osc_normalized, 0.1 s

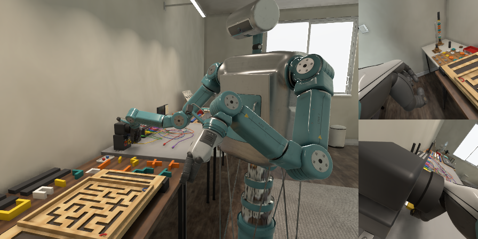R 360 -682 46, 16 -22 -96, -76 -65 2, 10, tips 14 33 124, 20 60 126, 4 55 126. L 539 239 190, 32 -27 -91, -65 -76 0, 10, tips 17 -29 106, 17 -65 108, 7 -44 74. Base. Camera 810 702 436, -48 -86 -18, -87 49 0

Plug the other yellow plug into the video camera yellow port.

[0.007, -0.003, 0.008, -0.003, -0.006, -0.006, 1.00, 0.000, 0.000, 0.000, 0.000, 0.000, 0.000, 0.000, 0.000, 0.000, 0.000, 0.000, 0.000, 0.000, 0.000, 0.000, 0.80, 0.000, 0.000, 0.000, 0.000, 0.000, 0.000, 0.000, 0.000, 0.000, 0.000, 0.000, 0.000]
